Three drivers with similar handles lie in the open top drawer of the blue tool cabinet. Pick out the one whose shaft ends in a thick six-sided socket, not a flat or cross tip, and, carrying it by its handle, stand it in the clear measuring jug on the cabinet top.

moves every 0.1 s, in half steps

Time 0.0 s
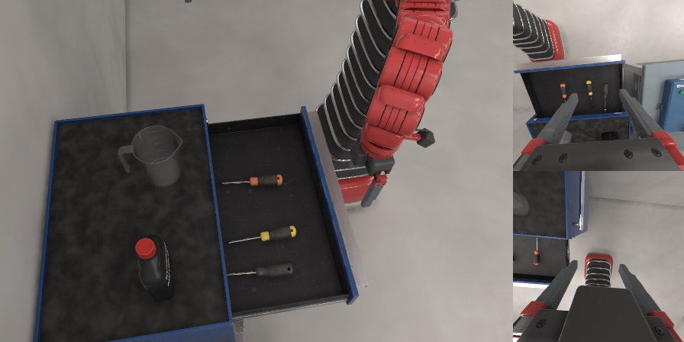C559 R455690508500600500483500599080e483627548 L558691358500600500517500401080e577628403

R503498503 L503498503500500500472
L490510498497502505500
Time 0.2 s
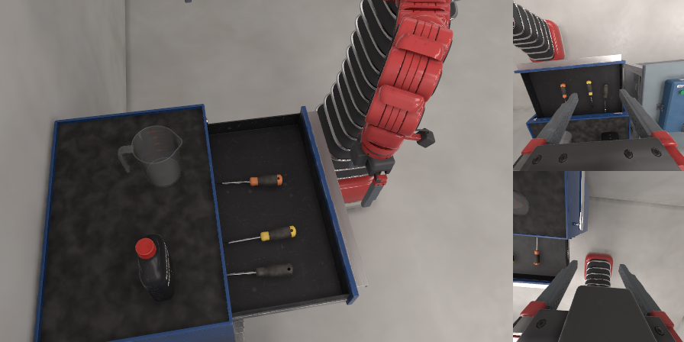C559 R455690508500600500483500599080e483627548 L558691358500600500517500401079e577628403

L474528491496504514500
L449554480491506523500
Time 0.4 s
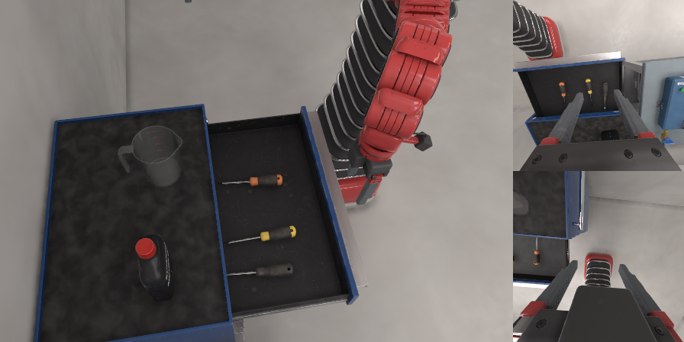C559 R455690508500600500483500599080e483627548 L555693357496600499516500401052e577630402

Re500498497 L426576471489506530500e502570493
L410592464487508537500e502576493
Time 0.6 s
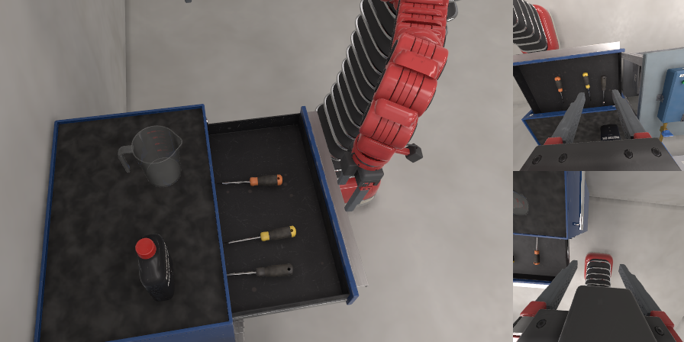C559 R455690508500600500483500599080e483627548 L550699354489599497514498401052e577635402

L401600460485508541500e499578493
L400600459483508543500
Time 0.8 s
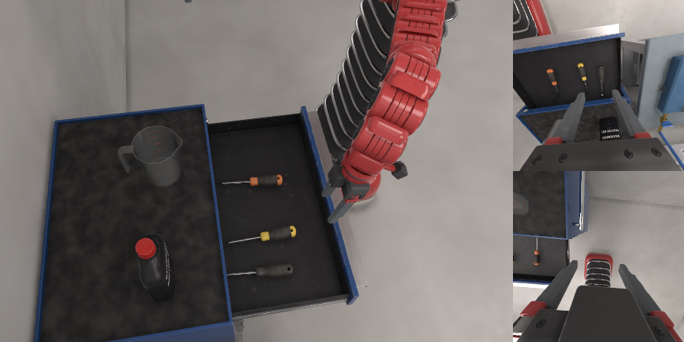C559 R455690508500600500483500599080e483627548 L542707351478597494512497401052e577640401

L403604462483508543500
L415598467484508540500
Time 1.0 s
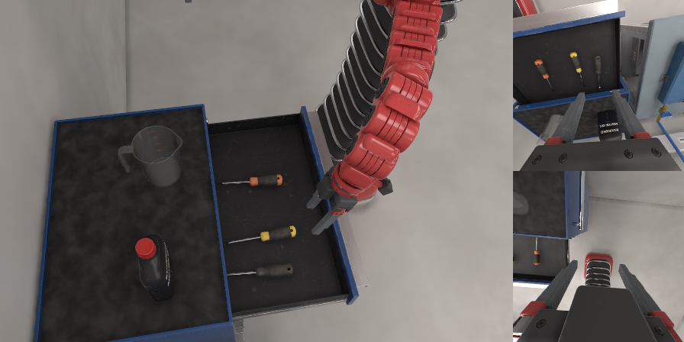C559 R455690508500600500483500599080e483628548 L534715348468594491510495401052e576647400

L433588476484506534500
L457566483488504526500
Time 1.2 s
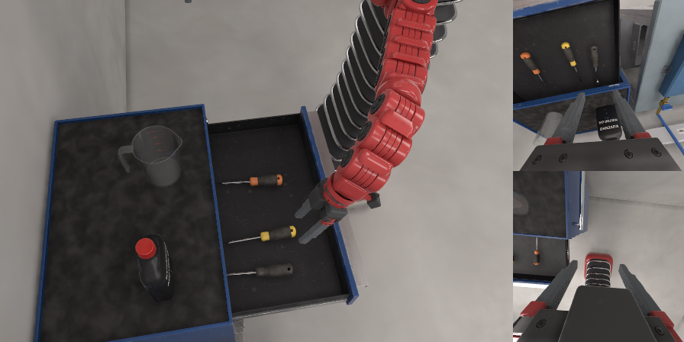C559 R455690508500600500483500599080e483628548 L529722345459591489509492401052e576656399

L476540494
hold
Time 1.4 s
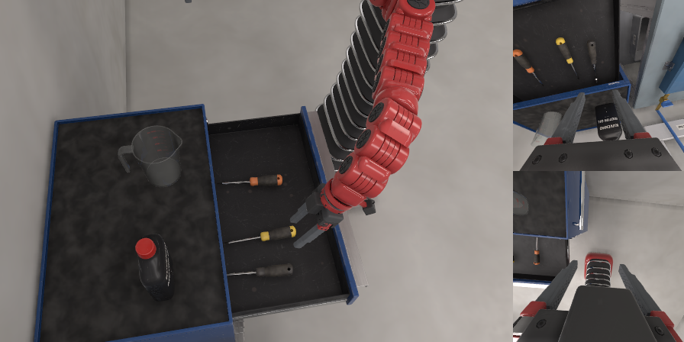C559 R455690508500600500483500599080e483628548 L527726345456589488509491401052e576661400

hold
hold
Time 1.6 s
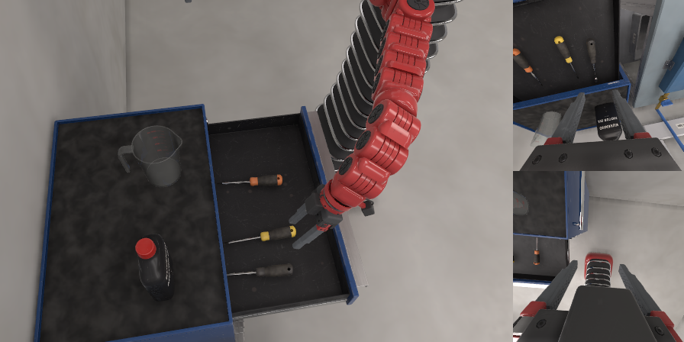C559 R455690508500600500483500599080e483628548 L527726344455588487509490401052e576663400

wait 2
L503496503
hold
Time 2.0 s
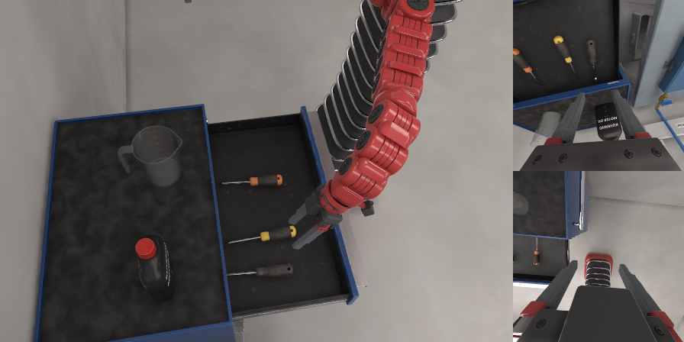C559 R455690508500600500483500599080e483628548 L527726344455588487509490401052e576663400

L504492505
L504492507
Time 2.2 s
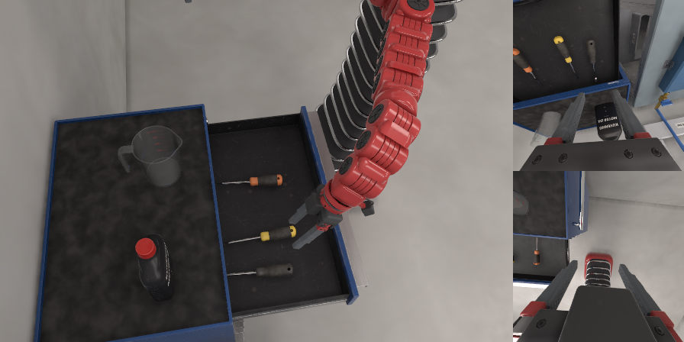C559 R455690508500600500483500599080e483628548 L527726345455588487509490401052e576663400

hold
L504494505
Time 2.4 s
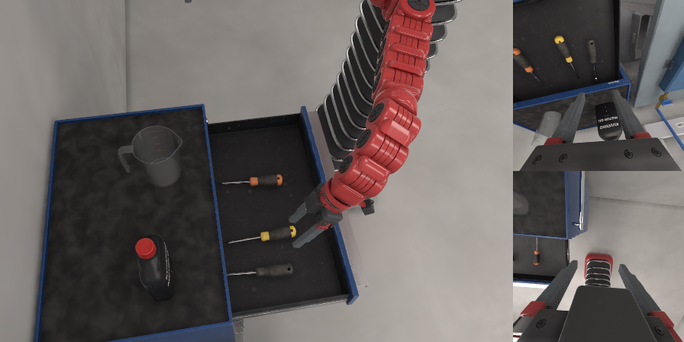C559 R455690508500600500483500599080e483628548 L527726345455588487509490401052e577663400

hold
hold
hold
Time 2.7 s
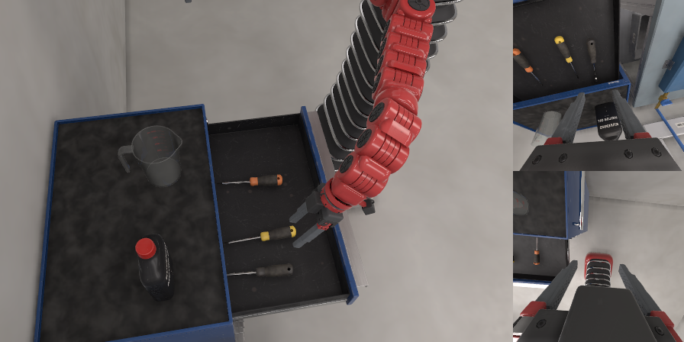C559 R455690508500600500483500599080e483628548 L527725345455588487509490401052e577663400

Re499496498 L503498503e497494500
R503504503e499502498 L503504503e497500500
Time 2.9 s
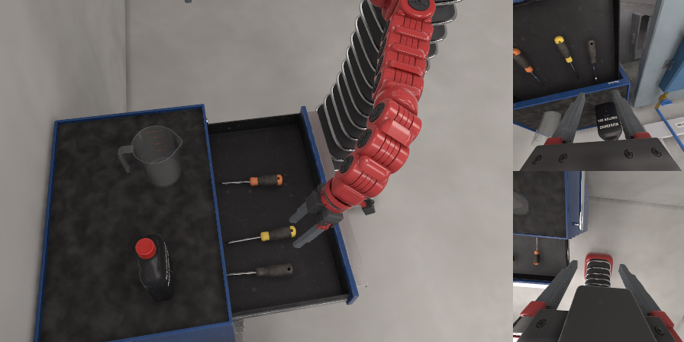C559 R455690508500600500483500599080e483628548 L527726345455588487509490401052e577663400

R503514503e499512498 L503514503e497510500
R503530503e499528498 L501528504e497528500
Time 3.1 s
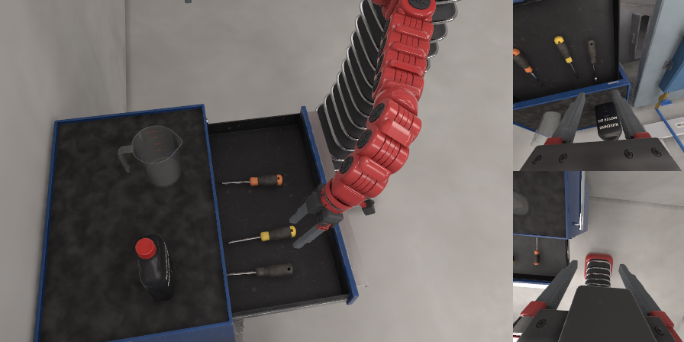C559 R455690508500600500483500599080e483628548 L527726345455588487509490401052e577663400

R503542503e500542497 L501542504e497542500
R503556503e500554497 L501556504e497556500
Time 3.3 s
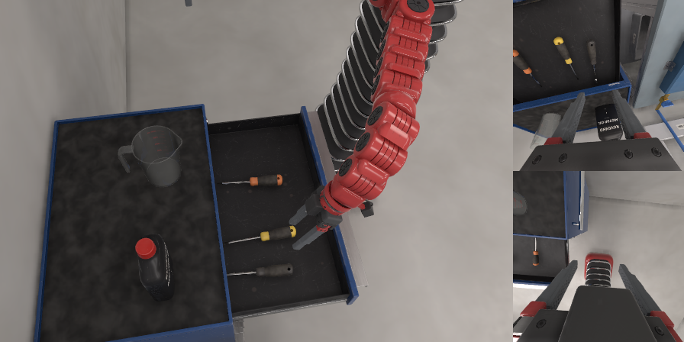C559 R455694508500600500483500599080e483631548 L527729345455588487509490401052e577666401

R503568503e500564497 L503568503e497566500
R503570503e499568498 L503568503e497568500
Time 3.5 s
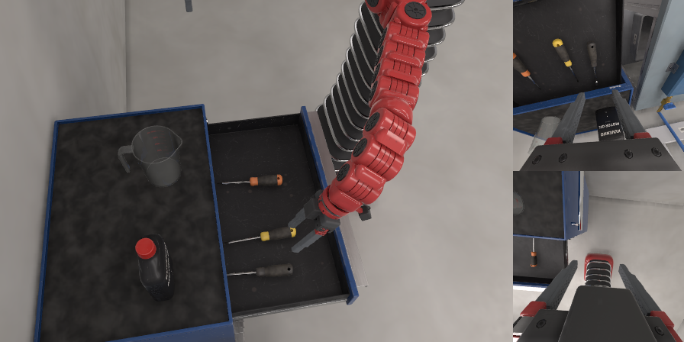C559 R455699508500600500483500599080e483636548 L527735345455588487509490401052e577671401

R503564503e499564498 L503564503e497564500
R503560503e499560498 L501558504e497560500
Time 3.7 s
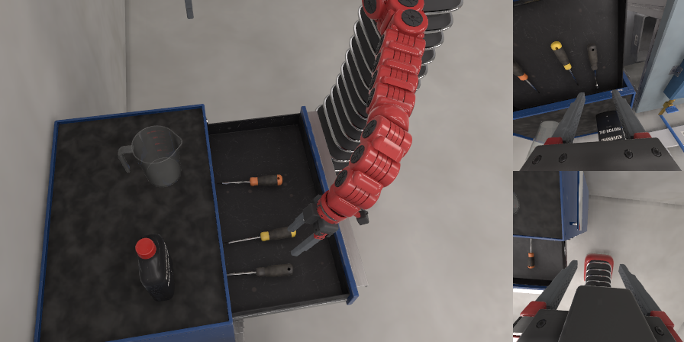C559 R455704508500600500483500599080e483641548 L527740345455588487509490401052e577676401

R501554504e499556498 L501554504e497556500
R503554503e499556498 L503554503e497556500
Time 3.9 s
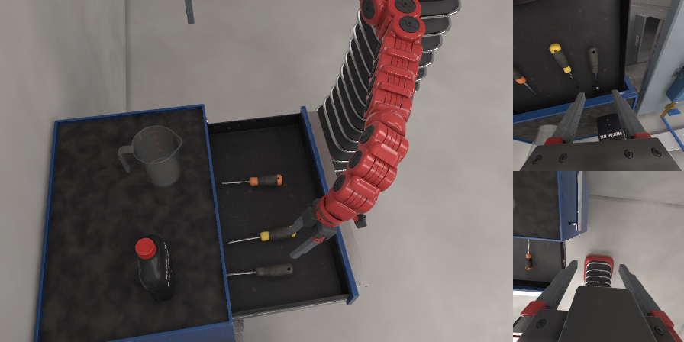C559 R455709508500600500483500599080e483646548 L527745345455588487509490401052e577681401

R503550503e499552498 L503548503e499552498
R503552503e500554497 L501550502e499554498
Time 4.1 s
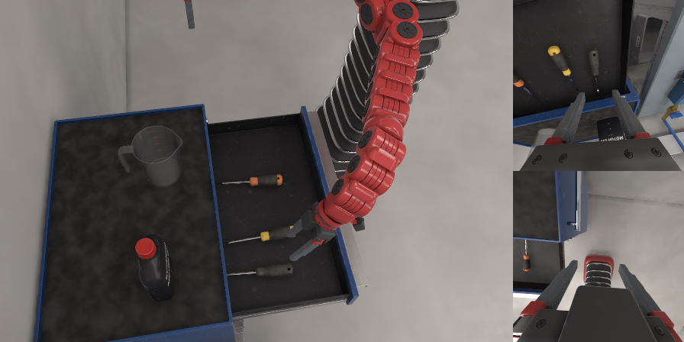C559 R455713508500600500483500599080e483650548 L527749345455588487509490401052e577685401

R503558503e499558498 L500556503e497558500
R503560503e499560498 L501558502e497560500
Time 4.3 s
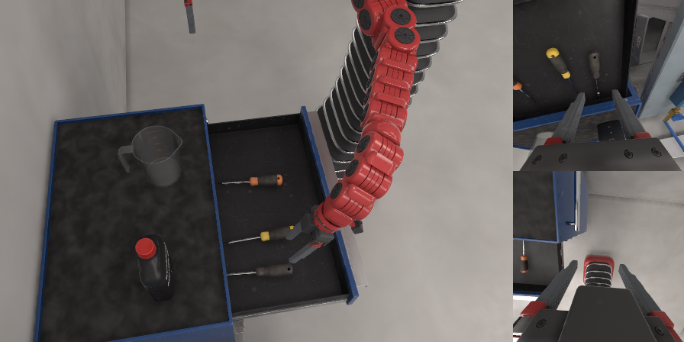C559 R455717508500600500483500599080e483654548 L527753345455588487509490401052e577689401

R503562503e499564498 L501562504e497562500
R503558503e499560498 L503558503e497560500
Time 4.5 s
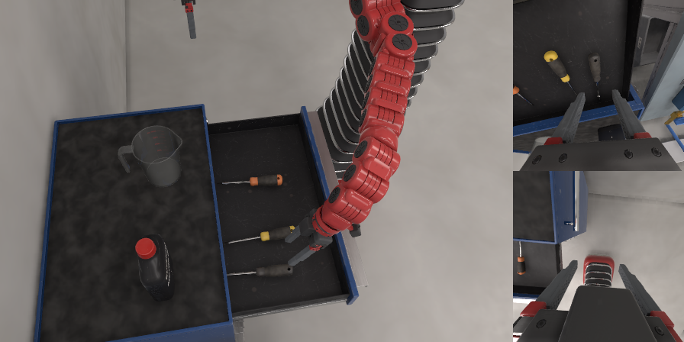C559 R455722508500600500483500599080e483659548 L527758345455588487509490401052e577694400

R503552503e499554498 L503552503e497554500
R501548504e499550498 L503548503e499550498
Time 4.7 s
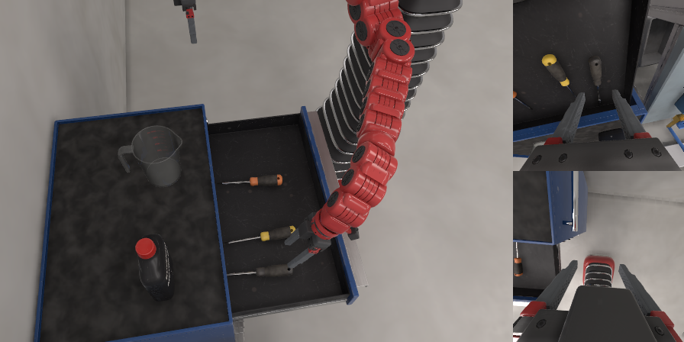C559 R455727508500600500483500599080e483664548 L527763345455588487509490401052e576699401

R501552504e499552498 L500550503e499554498
R503556503e497558497 L500554503e497558500
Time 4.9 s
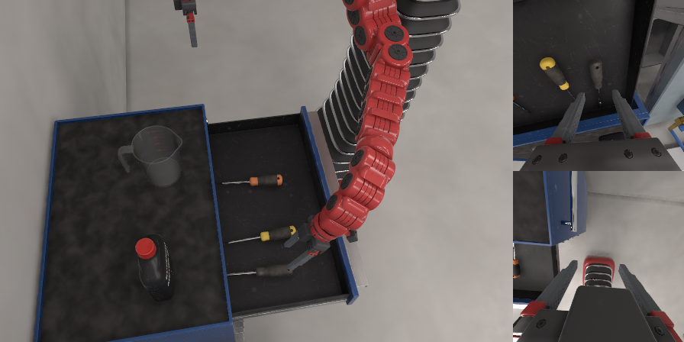C559 R455731508500600500483500599080e483668548 L527767345455588487509490401052e576703400

R501554502e499558496 L501552502e499558498
R501546502e497554497 L503544503e500552500
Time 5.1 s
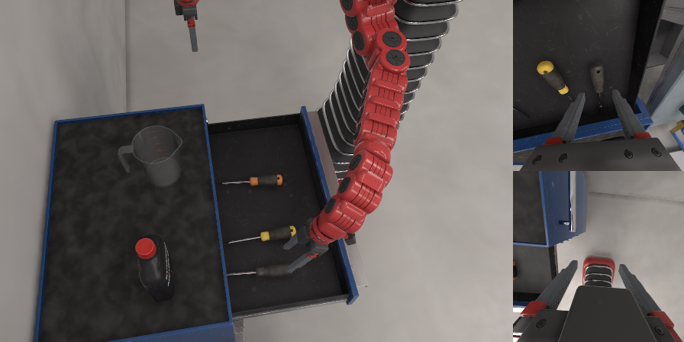C559 R455735508500600500483500599080e483672548 L527771345455588487509490401052e576707400

R501532502e497540497 L503532503e500538500
R503518503
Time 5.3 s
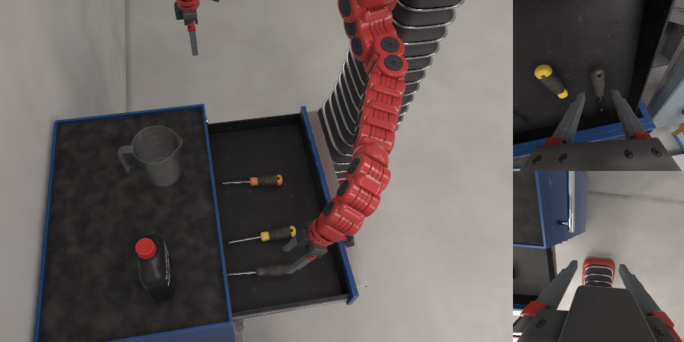C559 R455738508500600500483500599080e483676548 L527774345455588487509490401052e577711401

hold
hold
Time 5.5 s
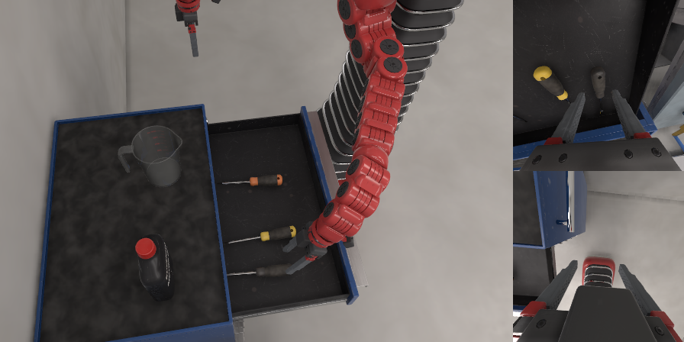C559 R455739508500600500483500599080e483677548 L527775345455588487509490401052e577712400

hold
hold
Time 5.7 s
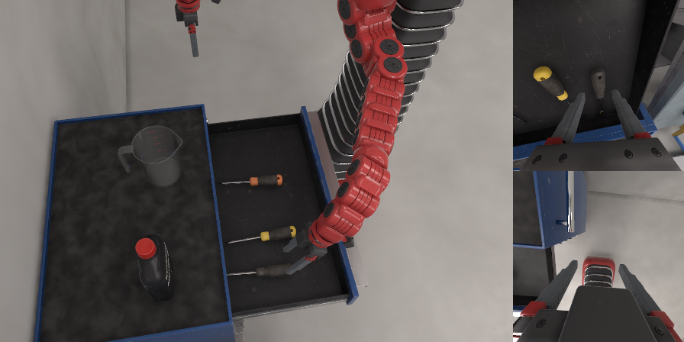C559 R455739508500600500483500599080e483677548 L527775345455588487509490401052e577712400

L490526498
L479554494
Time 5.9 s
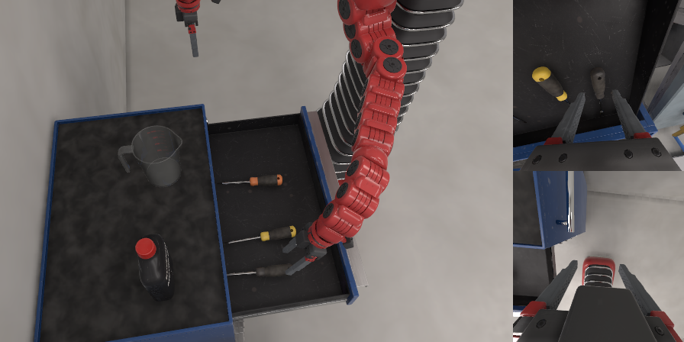C559 R455739508500600500483500599080e483677548 L527777344455588487509490401052e576712400

L468574490
L465578490
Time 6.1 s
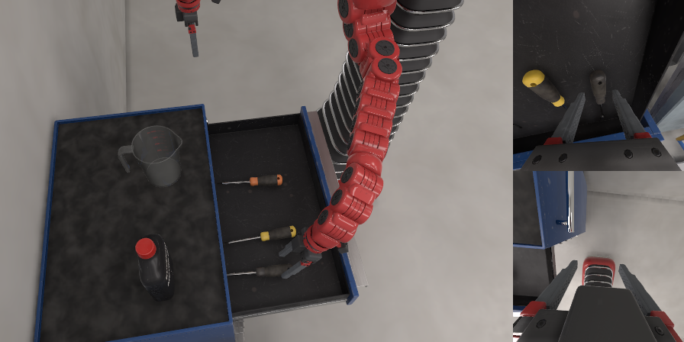C559 R455740508500600500483500599080e483678548 L524783344455588488509490401052e574714399

L470562492497498500500
L478544495
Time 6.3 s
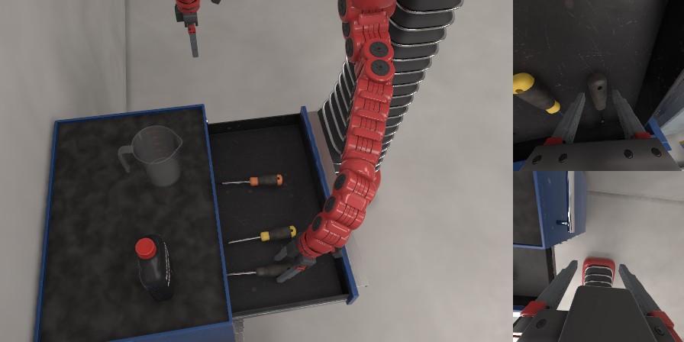C559 R455740508500600500483500599080e483678548 L522788343455588487509490401052e570717398

L489524499
hold
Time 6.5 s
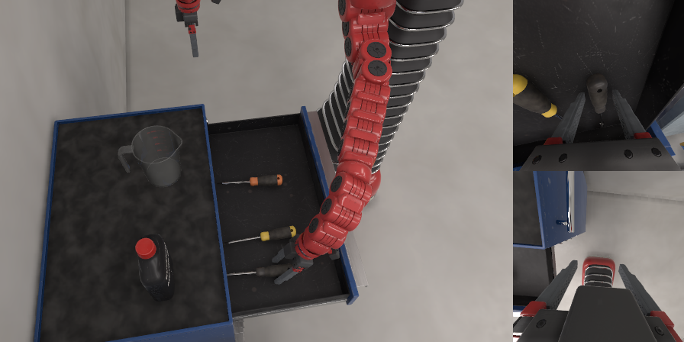C559 R455740508500600500483500599080e483678548 L520790342455588486509490401052e569718398

R503498503 L501504502
L500500503500500500460
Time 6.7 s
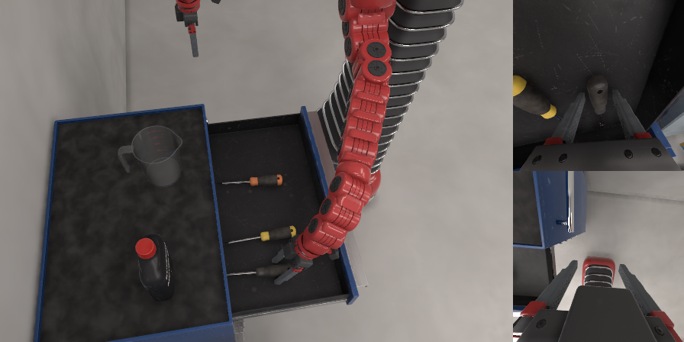C559 R455740508500600500483500599080e483678548 L520791342455588486509489401052e568719398

L500498503500500500460
L501498504500500500460
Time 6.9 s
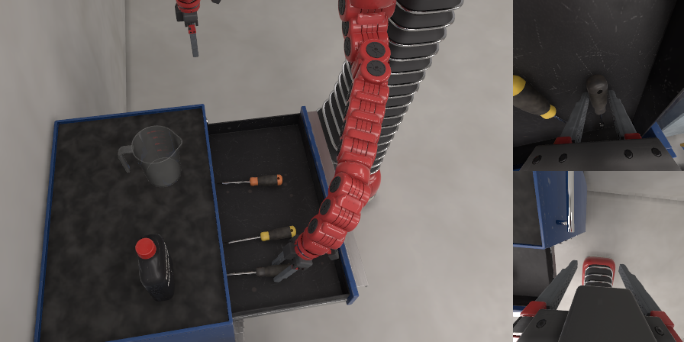C559 R455740508500600500483500599080e483678548 L520791342455588486509489401034e568719398

L503498503500500500464
hold
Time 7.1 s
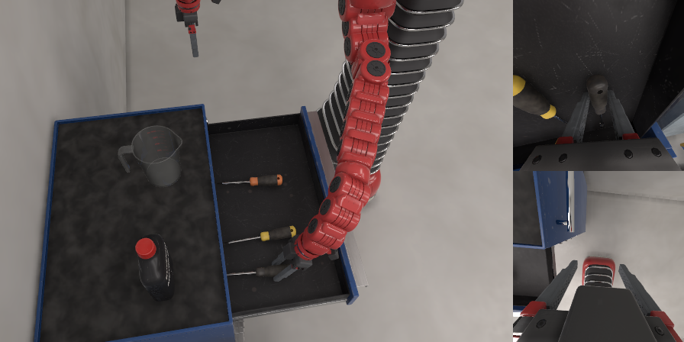C559 R455740508500600500483500599080e483678548 L520791342455588486509490401033e568719398

L503496503
hold
hold
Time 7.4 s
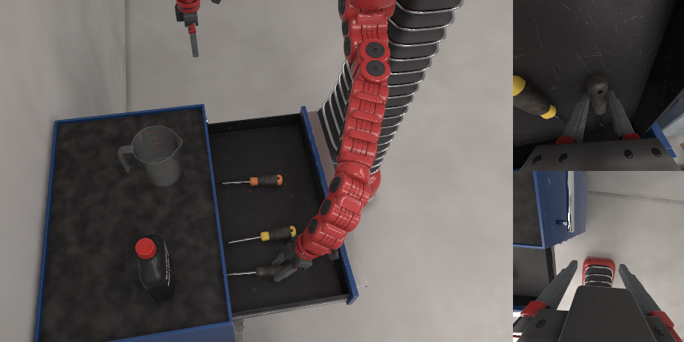C559 R455740508500600500483500599080e483678548 L520791342455588487509490401033e568719398

L519488507
L539476512497502500500e540496511
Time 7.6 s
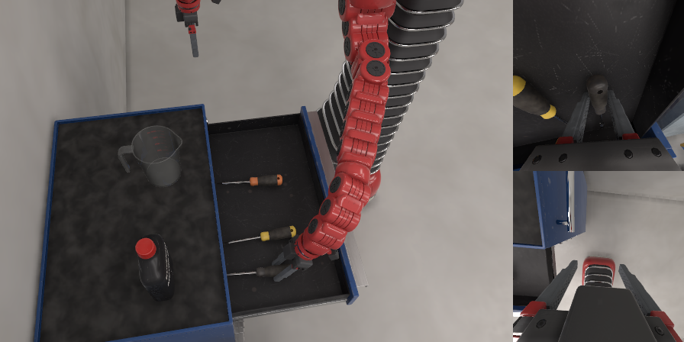C559 R455740508500600500483500599080e483678548 L521791342455588486509490401033e568719398

L564454517493508498500
L580430521486518496500
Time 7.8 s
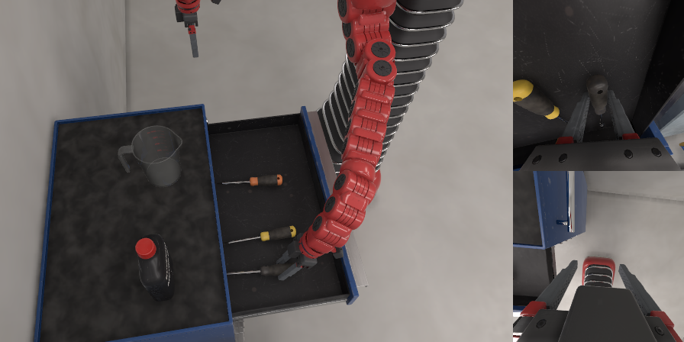C559 R455740508500600500483500599080e483678548 L525789343456589486508488401033e573718399

L584404526479528491500
L581382528475536489500
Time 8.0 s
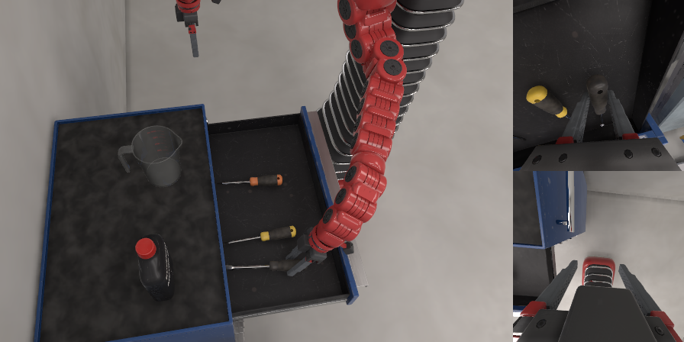C559 R455740508500600500483500599080e483677548 L531783345457589485502484401033e578717402

L565366531471540488500e544458544
L551360536470542486500e529450538
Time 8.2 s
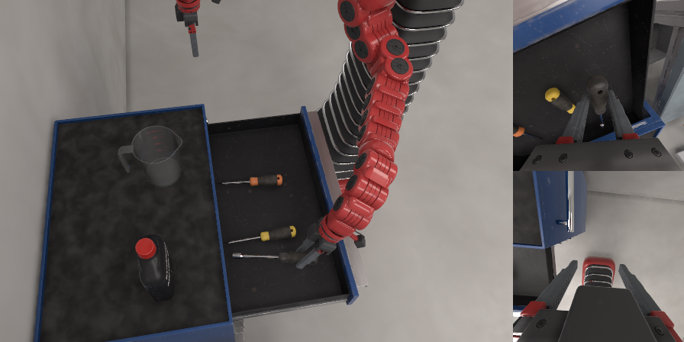C559 R455740508500600500483500599080e483677548 L536773347458589482491476403033e582715406

L531354537470544486500e505452537
L512350537470544486500e481456527
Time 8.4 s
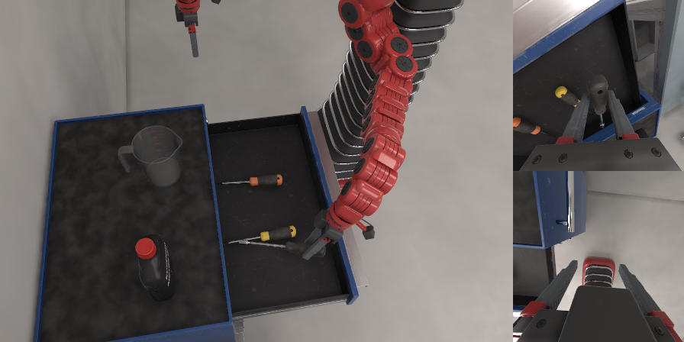C559 R455740508500600500483500599080e483678548 L539762350460589479479469407033e583711410

L492350538470544486500e463454518
L474352537470542486500
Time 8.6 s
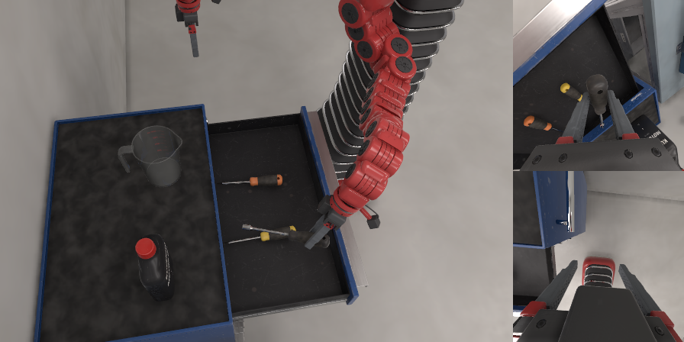C559 R455740508500600500483500599080e483678548 L540751352460589477467462413033e581708412

L458356538470542483500
L446360538469542484500
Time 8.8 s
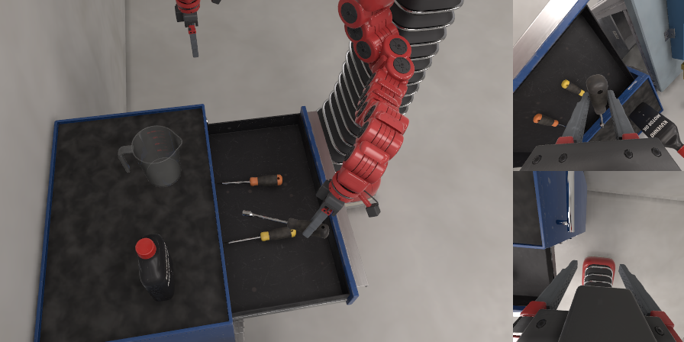C559 R455740508500600500483500599080e483678548 L537740355461588474457457421033e578703413

L433366541470544483500
L420370541469544484500
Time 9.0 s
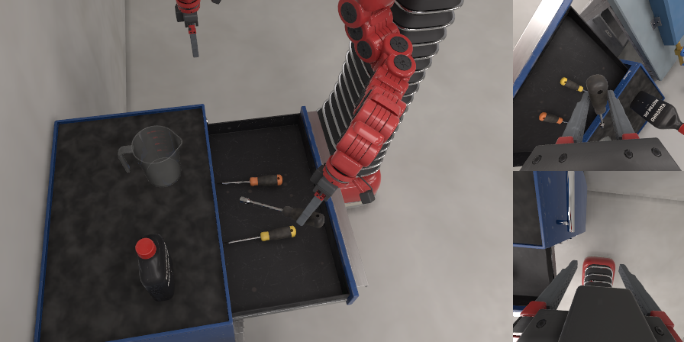C559 R455740508500600500483500599080e483678548 L533730358463588471446454430033e576696414

L408376540467544486500
L401384541468544487500
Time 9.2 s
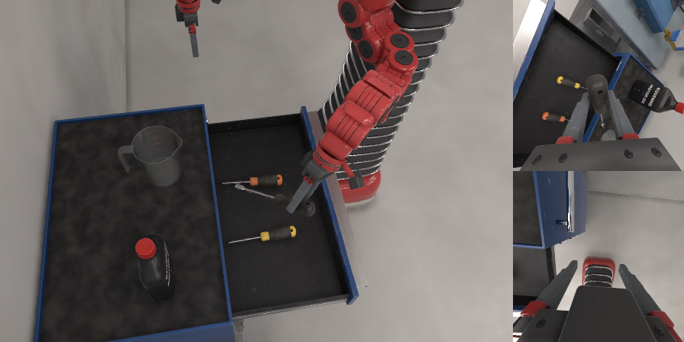C559 R455740508500600500483500599080e483678548 L526720361463587468436451441033e573689415

L394392542468542487500
L388398541468542487500
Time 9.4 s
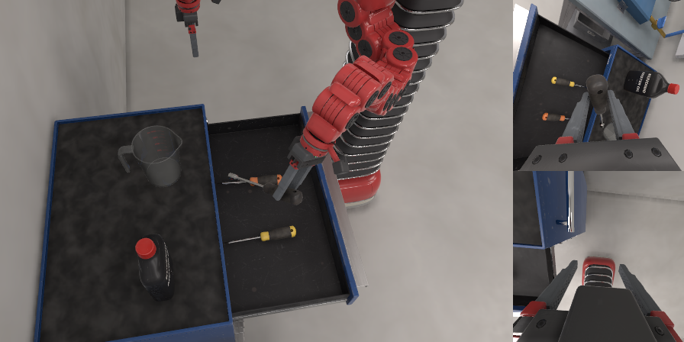C559 R455740508500600500483500599080e483678548 L518712363463586465428450453033e569683415

L381404542468542487500
L378410542468542487500
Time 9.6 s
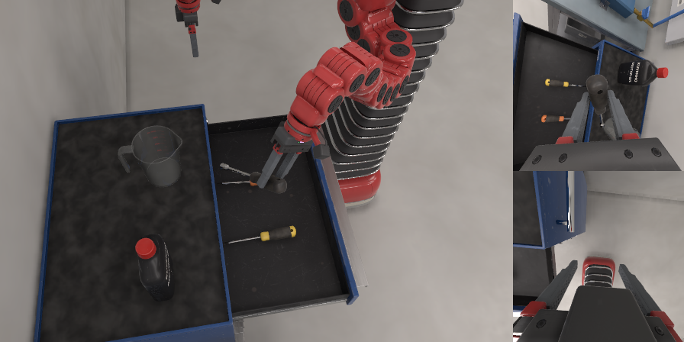C559 R455740508500600500483500599080e483678548 L509705366462585462421449465033e564678416

Re499498498 L374416543470544486500e415436519
L373424544470544486500e401446525
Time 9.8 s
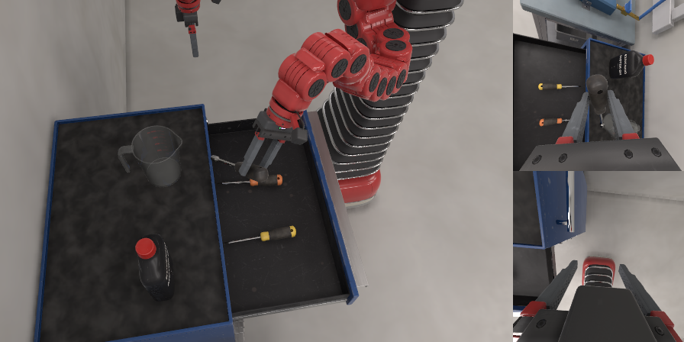C559 R455740508500600500483500599080e483678548 L499699369461583460416450479033e558672418

L368430545467544486500
L365436545467542486500
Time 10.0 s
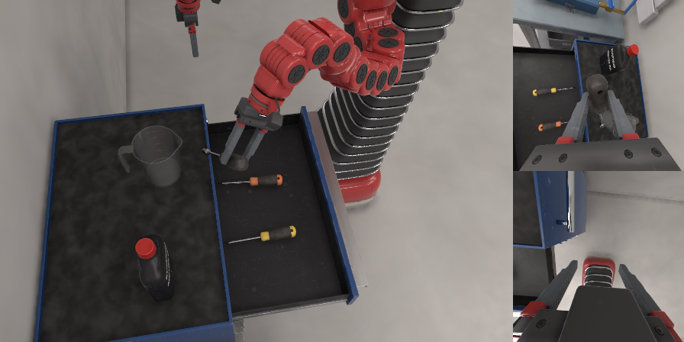C559 R455740508500600500483500599080e483678548 L489693372460582459412453493033e550668419

L362440548467542486500
L361446549468542487500
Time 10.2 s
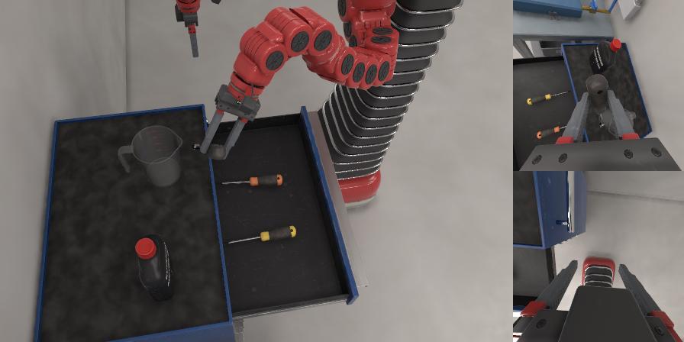C559 R455740508500600500483500599080e483678548 L478689375458580456410457507033e542664422

L359456550468542487500
L359462553467542486500
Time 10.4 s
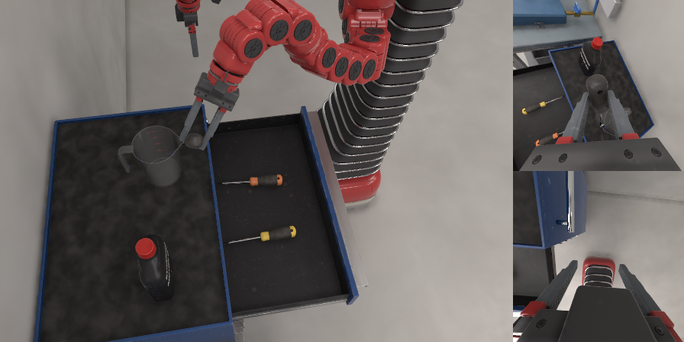C559 R455740508500600500483500599080e483678548 L467685379456578455410461520033e533662425

L359470556467542486500
L364478559467540486500
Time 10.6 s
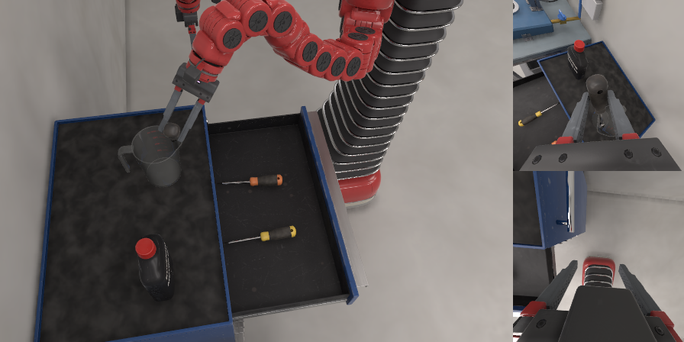C559 R455740508500600500483500599080e483678548 L456683383454576454412467534033e523661430

L380488556471536488500
L403494550475530489500
